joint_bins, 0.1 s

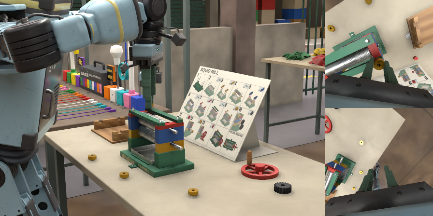R joints 103 68 -78 113 -84 103 61, 397 -357 315, -1 0 -100, -26 -97 0, 30. L joints 109 29 -109 113 90 -74 74, 388 100 180, 0 0 -100, 15 99 0, 27. Torso joints 502. Base. Camera 421 -1522 544, 1 97 -23, 100 -1 -2

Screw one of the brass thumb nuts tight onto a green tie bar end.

129 128 128 128 128 128 128 71 132 127 125 129 129 130 89 0 127 128 128 128
